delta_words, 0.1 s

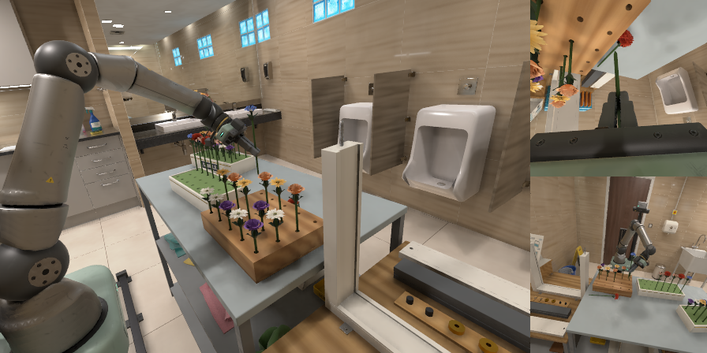R -53 212 792, 71 67 -22, 30 -1 95, 5. Base. Camera 566, -4 35 93, 99 10 0

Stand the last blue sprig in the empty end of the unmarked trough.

R left 31 down 4 away 28 ccw 8 close 5 B500500500
